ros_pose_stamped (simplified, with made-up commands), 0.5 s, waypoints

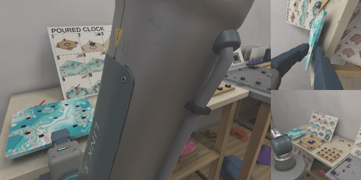R 572 364 12, 91 -38 -20, -18 7 -98, 22. Base. Camera 253 497 280, 57 -72 -39, -79 -62 -2
pose: {position: {x: 0.5723, y: 0.3639, z: 0.0116}, orientation: {x: -0.431, y: 0.643, z: -0.528, w: 0.351}}
gripper: {position: 0.0217}
base: {forward: 0.0000, left: 0.0000, turn_left: 0.000}

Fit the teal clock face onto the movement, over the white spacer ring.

pose: {position: {x: 0.6063, y: 0.3493, z: 0.0051}, orientation: {x: -0.432, y: 0.642, z: -0.527, w: 0.351}}
base: {forward: -0.0001, left: -0.0002, turn_left: 0.000}
